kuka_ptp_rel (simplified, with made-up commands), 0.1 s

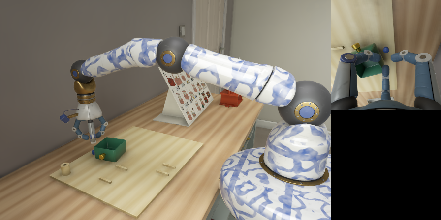R joints -7 66 -2 41 1 72 46, 699 67 66, 0 -1 -100, 77 -64 1, 25, tips 0 -21 132, 18 10 132, -18 10 133. Torso joints 580. Base. Camera 82 624 475, 46 -82 -35, -88 -48 -2

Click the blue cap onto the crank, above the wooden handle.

PTP_REL {A1 0.03, A2 0.40, A3 0.00, A4 -0.24, A5 0.01, A6 -0.16, A7 -0.03}
GRIP(25.9)
